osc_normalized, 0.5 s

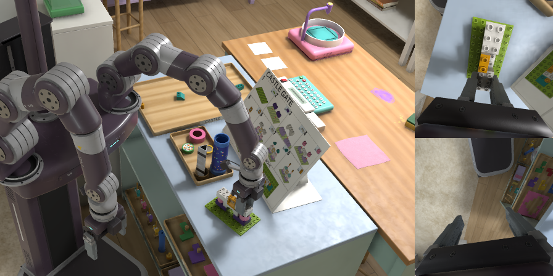R 323 -134 148, 0 0 -100, 0 100 0, 94. L 505 270 71, 0 0 -100, 13 99 0, 31. Base. Camera 985 -687 1325, -41 61 -68, 79 61 7

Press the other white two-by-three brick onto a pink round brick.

[-0.002, -0.002, 0.001, 0.000, 0.000, 0.000, -1.00, -0.005, -0.002, -0.081, 0.000, 0.000, 0.000, 0.56, 0.000, 0.000, 0.000]
